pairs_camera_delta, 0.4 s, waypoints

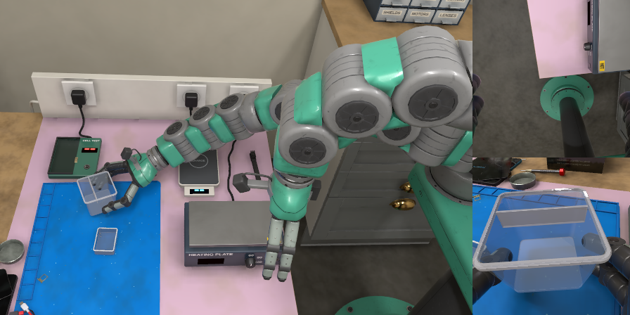R -329 90 1120, -84 54 1, -44 -69 58, 65, tips 0 -46 145, 12 37 147, -12 35 146. L 66 121 743, -10 67 74, 9 -73 68, 126, tips 0 75 145, 12 -74 147, -12 -74 147. Camera 957, 10 -67 -74

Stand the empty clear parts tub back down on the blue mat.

R: position x=-2 y=+9 z=+11 rotation rx=+0.6 ry=-0.6 rz=+0.7 grip=-15 thumb thumb_x=+0 thumb_y=+9 thumb_z=+0 index index_x=+0 index_y=-8 index_z=-1 middle middle_x=+0 middle_y=-7 middle_z=-1 | L: position x=+0 y=+0 z=+0
